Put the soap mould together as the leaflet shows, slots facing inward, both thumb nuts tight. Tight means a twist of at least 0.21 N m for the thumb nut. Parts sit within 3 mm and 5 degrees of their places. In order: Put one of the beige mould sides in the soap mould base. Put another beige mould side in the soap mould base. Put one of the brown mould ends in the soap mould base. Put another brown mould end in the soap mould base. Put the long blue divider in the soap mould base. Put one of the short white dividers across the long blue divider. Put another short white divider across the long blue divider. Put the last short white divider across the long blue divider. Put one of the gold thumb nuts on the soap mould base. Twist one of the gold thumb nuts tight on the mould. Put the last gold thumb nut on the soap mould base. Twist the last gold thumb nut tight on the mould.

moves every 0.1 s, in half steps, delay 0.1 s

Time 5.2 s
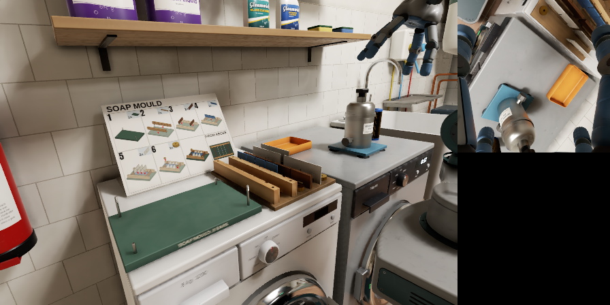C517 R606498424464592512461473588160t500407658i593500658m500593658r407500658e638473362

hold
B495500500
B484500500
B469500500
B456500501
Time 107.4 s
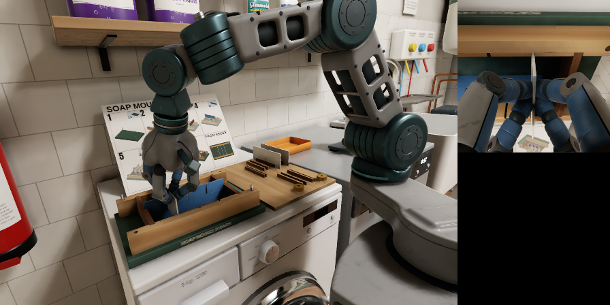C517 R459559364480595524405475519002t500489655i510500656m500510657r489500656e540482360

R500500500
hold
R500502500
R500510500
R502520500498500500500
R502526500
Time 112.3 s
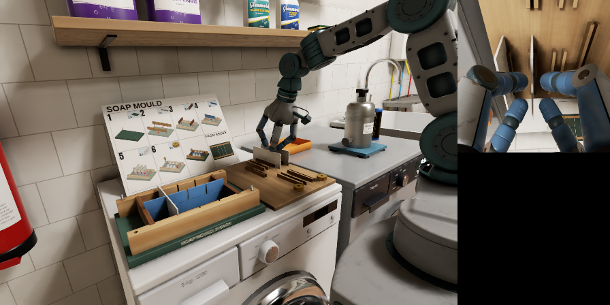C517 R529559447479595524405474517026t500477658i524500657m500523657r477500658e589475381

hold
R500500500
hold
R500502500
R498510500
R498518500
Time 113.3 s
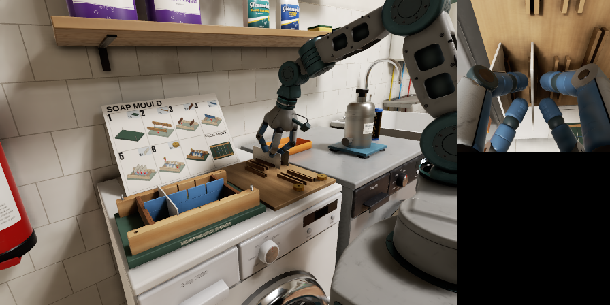C517 R528565447479595524405474517026t500477658i524500657m500523657r477500658e587476382

hold
hold
hold
Rt500506500i496500501m500495500r505500500
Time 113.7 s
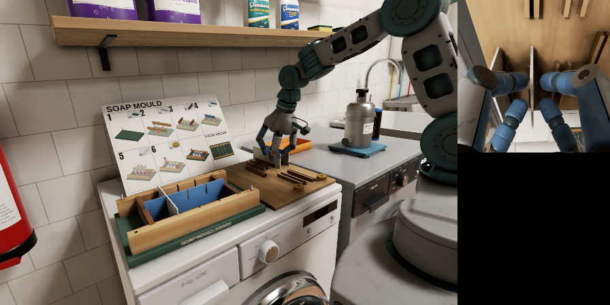C517 R528566447479595524405474517026t500477658i524500657m500523657r477500658e587476382

hold
Rt500506499i496500500m500495500r505500500
Rt500506500i494500500m500495500r506500500
Rt500506500i494500500m500495500r505500500
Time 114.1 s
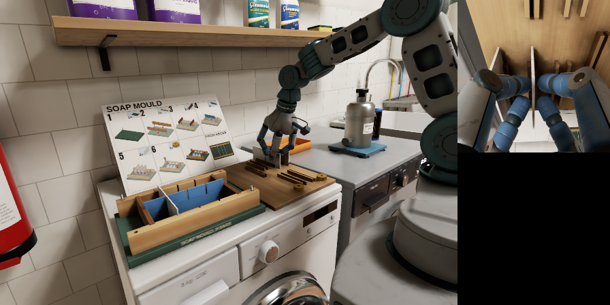C517 R528566447479595524405474517014t500484658i519500658m500518657r482500658e587476382

Rt500505500m500495500r506500500
Rt500501500i494500500m500499500r506500500
Rt500500499i499500499r506500499
Rt500503499i498500499m500498499r502500499
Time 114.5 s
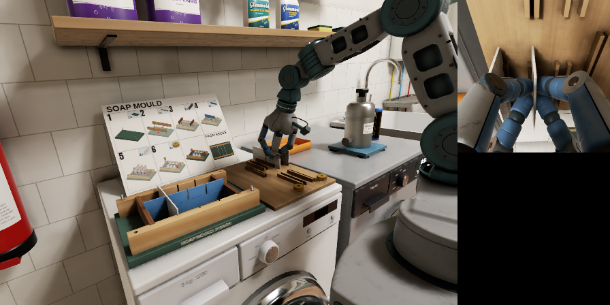C517 R528566447479595524405474517009t500487658i515500658m500515658r487500658e587476382

Rt500513494i484500491m500482491r515500491
Rt500522487i469500480m500469480r529500480
Rt500527481i461500470m500461470r538500470
R500494500i463500471m500463471
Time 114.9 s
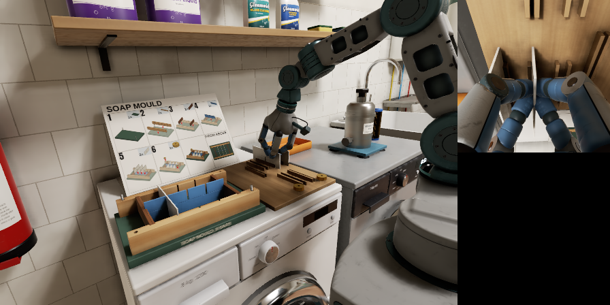C517 R528566447479595524405474517003t500490657i512500657m500512657r489500657e587476382

R500484500
R496468496r536500471
R489454489
R482444475
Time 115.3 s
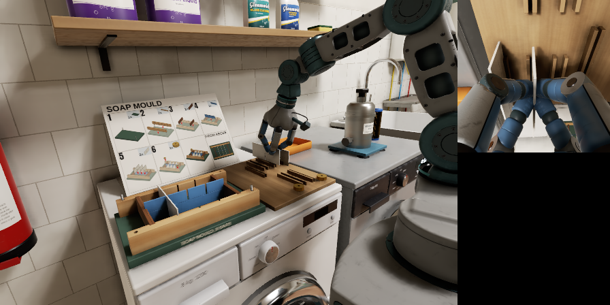C517 R528561446479595524405474517002t500490657i512500657m500512657r490500657e588475381

R472438464
R463442452
R452452441
R448468431502502498500
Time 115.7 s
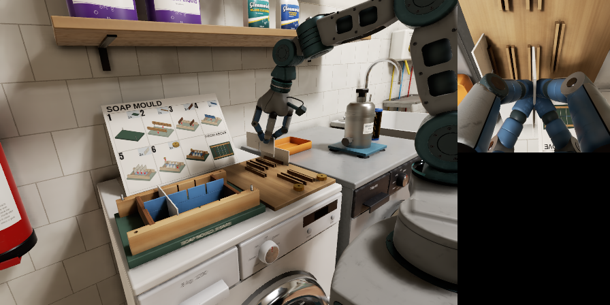C517 R521549437479595524405474517002t500490657i512500657m500512657r490500657e589473376

R441484423
R437494418
R433498414
R430502410500502498500
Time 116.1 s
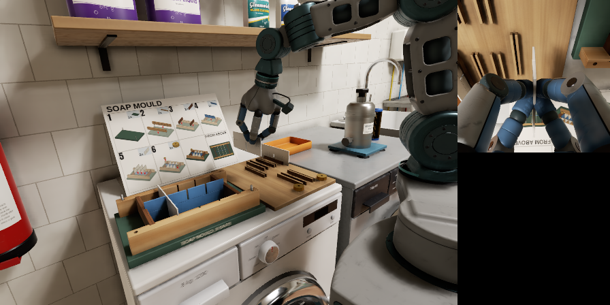C517 R506545418480595525405475518002t500490657i512500657m500512657r490500657e584472373

R428502408e449508493
R428500408502500498500e443510489
R432498408e439510488
R432500412500502500500
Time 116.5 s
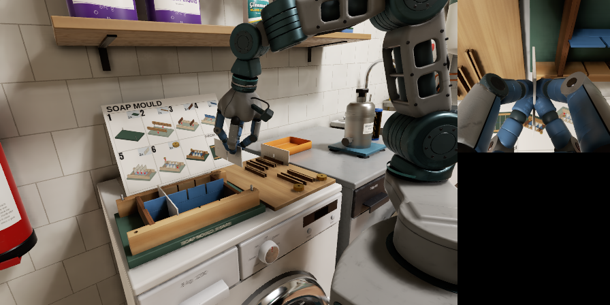C517 R491545399481595526405476518002t500490657i512500657m500512657r490500657e572473371

R435502416500502498500
R439500422
R443500427502500500500
R450500437502502500500
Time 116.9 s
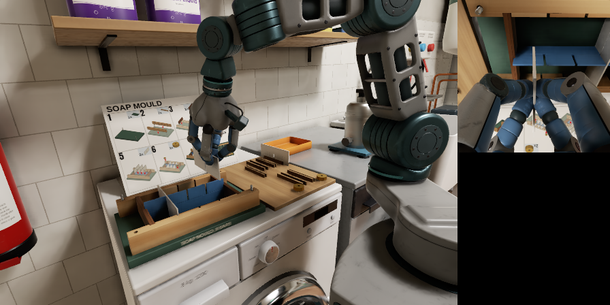C517 R479545383482595527405477519002t500490657i512500657m500512657r490500657e561475368

R459504444
R467510456
R476514469t500525483i465499472m500465472r536499470
R485514483
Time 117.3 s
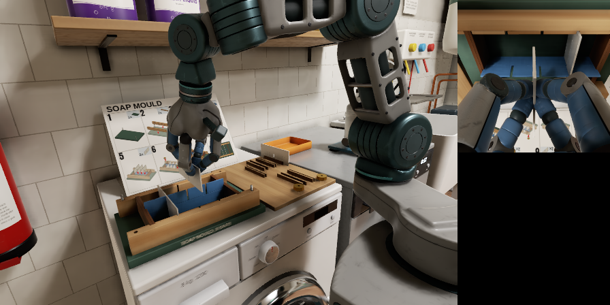C517 R471547372483595528405477520002t500490657i512500657m500512657r490500657e549477363

R494514492
R500510498
hold
hold
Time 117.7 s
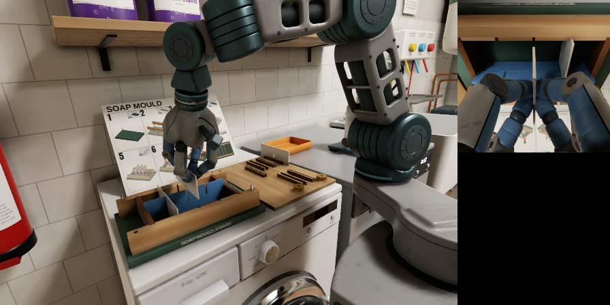C517 R470549371483595528405477520002t500490657i512500657m500512657r490500657e548478362

hold
R500494500
R500488502502500502500
R498482502508500505500
R498480504515500511500
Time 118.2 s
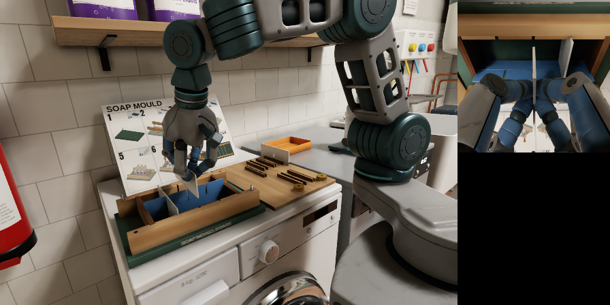C517 R470548371482594529405475520002t500490657i512500657m500512657r490500657e548477362

R498488504515500513500
R500500504513500509500
R500510502508500505500
R498516500i465499473r536499470
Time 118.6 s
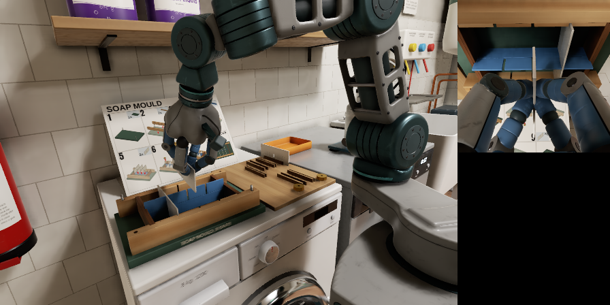C517 R469546372475590537407467517002t500490657i512500657m500512656r490500657e550477361

R500516500i465499473r536499470
R500512500i465499473r536499470
R500506500i465499473r536499470
Ri465499473r536499470
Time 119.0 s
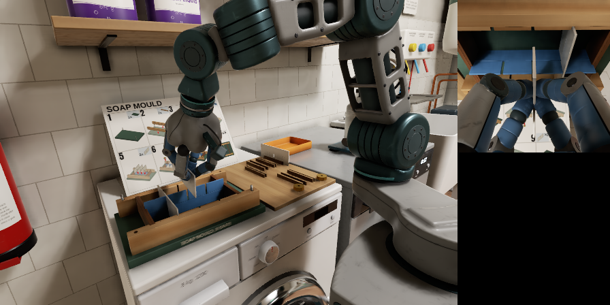C517 R469549372474589538407466516002t500490657i512500657m500512656r490500657e550477361

Ri465499473r536499470
Ri465499473r536499470
Ri465498473r536499470
R502500498496500498500i465498473r536498470
R502500498494500494500i465498473r536498470
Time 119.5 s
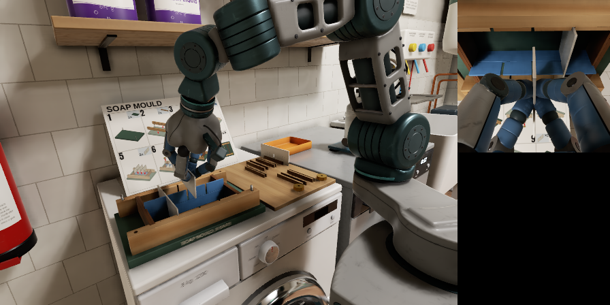C517 R469549372474589538407466517002t500490657i512500657m500512656r490500657e550477361

R502498498490498493500i465498473m499465473r536498470
R504498496485498491500i465498473m499465473r536498470
R504498496488500493500i465498473m499465473r536498470
R502500496490500495500i465498473m499465473r536498470
